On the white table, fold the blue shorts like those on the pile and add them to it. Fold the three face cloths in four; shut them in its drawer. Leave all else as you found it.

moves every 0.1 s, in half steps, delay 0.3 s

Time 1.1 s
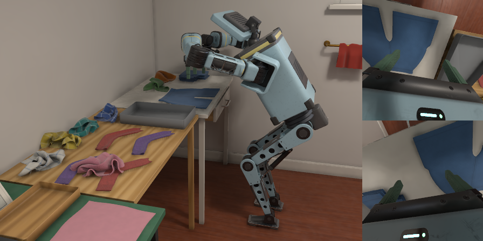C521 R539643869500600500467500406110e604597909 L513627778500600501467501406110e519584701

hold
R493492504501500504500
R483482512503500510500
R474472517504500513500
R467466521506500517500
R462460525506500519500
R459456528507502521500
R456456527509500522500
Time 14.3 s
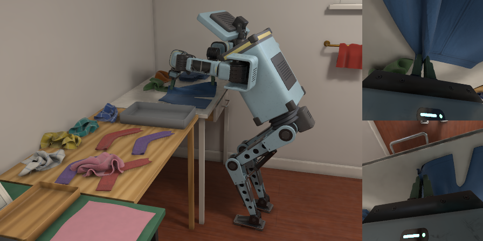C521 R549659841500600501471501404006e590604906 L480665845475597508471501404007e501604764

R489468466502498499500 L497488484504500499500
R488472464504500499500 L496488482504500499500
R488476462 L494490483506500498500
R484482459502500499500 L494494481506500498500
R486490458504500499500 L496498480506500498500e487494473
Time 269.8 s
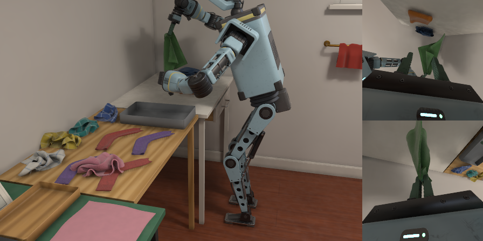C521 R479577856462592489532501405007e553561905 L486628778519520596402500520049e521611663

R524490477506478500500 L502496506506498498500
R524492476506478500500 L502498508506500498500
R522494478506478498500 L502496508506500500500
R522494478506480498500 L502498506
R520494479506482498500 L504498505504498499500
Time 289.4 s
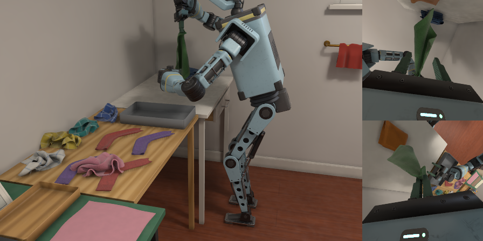C521 R498573841503591459550463422005e550562903 L488622802528504596404500528055e512621683

R501500502500484500500e499488498 L501498508500502500500
R501502502500484500500 L501500508
R501498504500486500500e502488499 L500498506
R503498503500488500500 L500498506
R503500501500492500500
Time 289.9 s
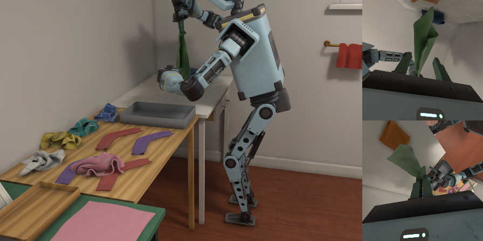C521 R498573842509591460561463430005e549559902 L488622804530504595405500530055e511622685

R500502500
hold
hold
hold
hold
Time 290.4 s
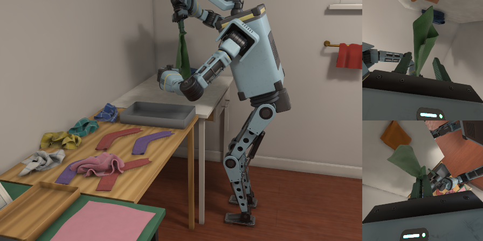C521 R498573842512591461565463434005e549558902 L488622805530504595405500530055e511622686

hold
hold
hold
hold
hold
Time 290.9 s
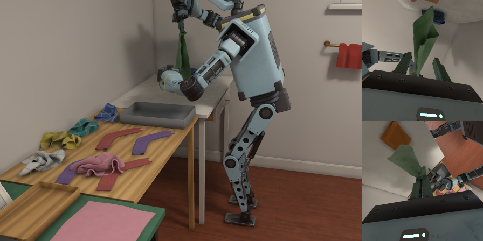C521 R498573842512591461565463434005e549558902 L488622805530504595405500530055e511622686

hold
hold
hold
hold
hold
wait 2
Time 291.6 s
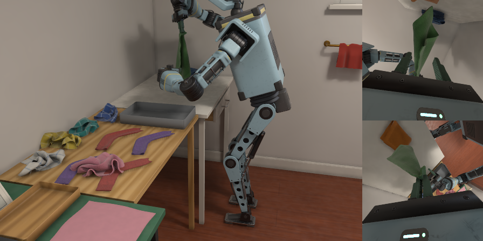C521 R498573842512591461565463434005e549558902 L488622805530504595405500530055e511622686

hold
hold
hold
hold
hold
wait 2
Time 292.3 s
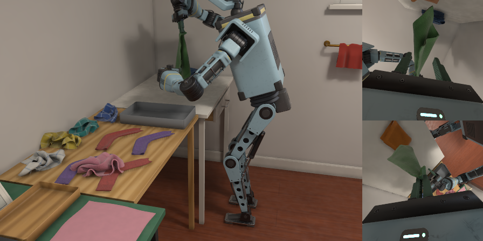C521 R498573842512591461565463434005e549558902 L488622805530504595405500530055e511622686

hold
L501500502500500500497
L506500513
L512500525
L516500535
L515500539500500500497
L516500543e488502529
L517500545500500500492e487500532
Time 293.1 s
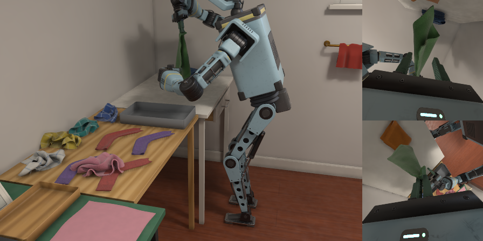C521 R498573842512591461565463434005e549558902 L490622809530504595405500530052e510623689

L516500543e490502533
L514502542500500500493e492504532
L510502539
L508502531
L504502518
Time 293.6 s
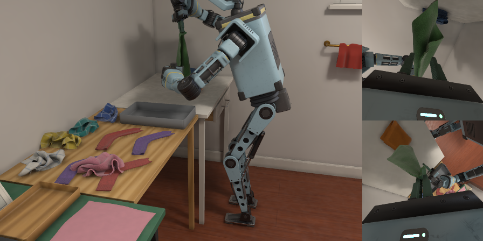C521 R498573842512591461565463434005e549558902 L494622821530503595405500530035e507624698

hold
hold
L499498498500500500466
hold
L500500500
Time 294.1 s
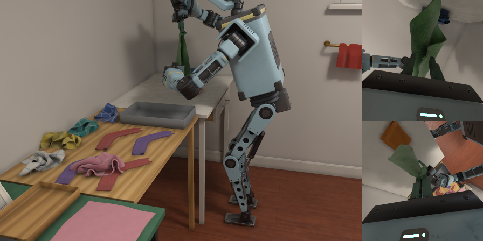C521 R498573842512591461565463434005e549558902 L495622827530503595405500530034e507624702

hold
hold
hold
hold
hold
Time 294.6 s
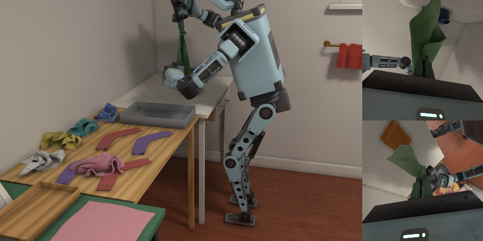C521 R498573842512591461565463434005e549558902 L495622826530503595405500530003e507624702

hold
hold
hold
hold
hold
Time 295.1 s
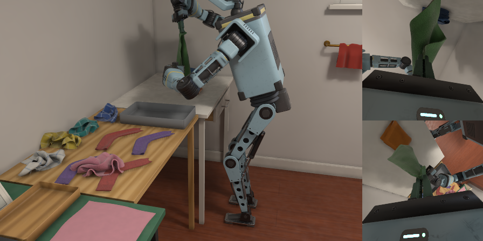C521 R498573842512591461565463434005e549558902 L495622826530503595405500530003e507624702

hold
hold
hold
hold
hold
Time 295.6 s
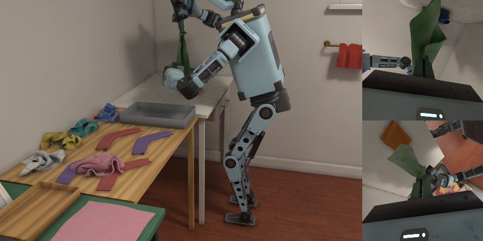C521 R498573842512591461565463434005e549558902 L495622826530503595405500530003e507624702

hold
R499502498499498504500 L496500489494500502500
R499504496498496507500 L493498477489500504500
R497506497496496508500 L489496472487500504500
R497508497494494508500e509504508 L491498471487500504500
R498508494494494508500 L490498470485500505500
